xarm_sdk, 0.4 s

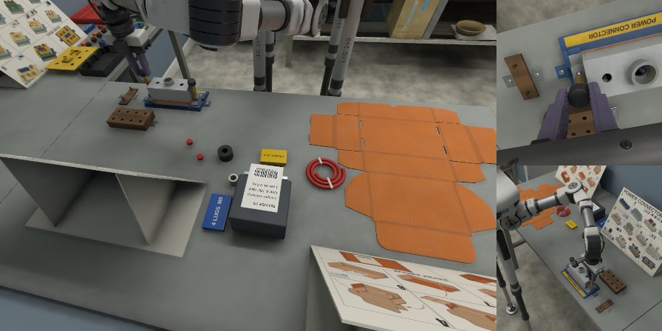R 383 -489 113, 0 0 -100, 4 100 0, 24. Base. Camera 996 -6 524, -57 -16 -81, -18 98 -7
arm.set_servo_cartesian([382.8, -489.3, 113.1, 180.0, -0.2, 178.0])
arm.set_gripper_position(185)
base.move(0.0, 0.0, 0.0)

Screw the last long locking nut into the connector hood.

arm.set_servo_cartesian([384.0, -490.1, 95.7, 179.9, -0.3, 177.9])
arm.set_gripper_position(2)
base.move(-0.1, 0.0, 0.0)
